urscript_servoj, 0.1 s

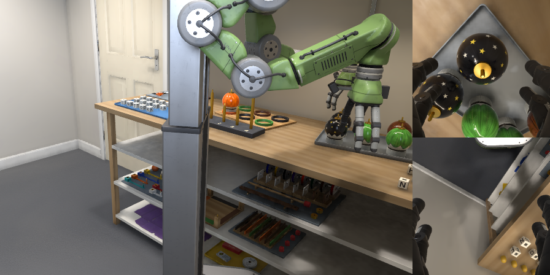R joints -6 -59 94 82 109 160 25, 350 -169 206, 0 0 -100, 0 100 0, 126, tips 18 -74 147, 18 74 147, -18 74 147, -18 -74 147. L joints 34 10 50 48 128 138 -64, 489 474 141, 0 0 -100, 92 39 0, 101, tips 19 59 147, 18 -58 147, -18 -58 147, -18 59 147. Torso joints 788. Base. Camera 50 -1043 478, -10 94 -33, 99 12 4
servoj([-0.1046, -1.0323, 1.6440, 1.4320, 1.9065, 2.7966, 0.4400]) # right
rq_move(0) # right
set_thumb([0.018, -0.074, 0.147]) # right
set_index([0.018, 0.074, 0.147]) # right
set_middle([-0.018, 0.074, 0.147]) # right
set_ring([-0.018, -0.074, 0.147]) # right
servoj([0.5966, 0.1658, 0.8759, 0.8377, 2.2316, 2.4027, -1.1111]) # left
rq_move(50) # left
set_thumb([0.019, 0.059, 0.147]) # left
set_index([0.018, -0.058, 0.147]) # left
set_middle([-0.018, -0.058, 0.147]) # left
set_ring([-0.018, 0.059, 0.147]) # left
set_torso([0.788])
set_base([0.000, 0.000, 0.0000])

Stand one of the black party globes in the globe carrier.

servoj([0.5948, 0.1820, 0.7719, 0.8655, 2.3084, 2.2911, -1.0329]) # left
rq_move(59) # left
set_thumb([0.019, 0.055, 0.147]) # left
set_index([0.018, -0.056, 0.147]) # left
set_middle([-0.018, -0.056, 0.147]) # left
set_ring([-0.018, 0.056, 0.147]) # left
